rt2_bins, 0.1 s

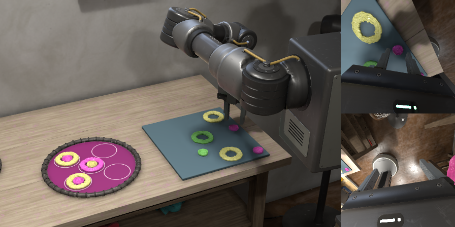R 448 -378 327, 0 0 -100, 0 -100 0, 110. L 510 129 50, 0 0 -100, -67 -74 0, 42. Camera -932 779 1010, 82 -25 -51, -29 -96 -1

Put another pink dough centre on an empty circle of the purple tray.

0 128 128 128 128 128 128 0 128 128 123 128 128 128 157
